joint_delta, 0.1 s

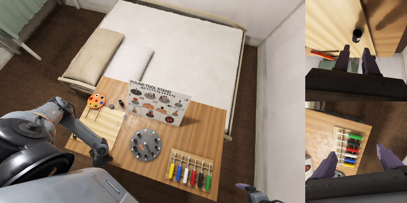R joints 78 82 -108 123 -65 -17 -8, 300 -400 318, 0 0 -100, -71 -71 0, 94. L joints 11 43 -104 91 -42 -86 -137, 17 370 67, 9 63 -77, -99 14 0, 32. Torso joints 745. Base. Camera 204 34 1012, 29 22 -93, 61 -79 0

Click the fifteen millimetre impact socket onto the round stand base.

L504493494489503507501500
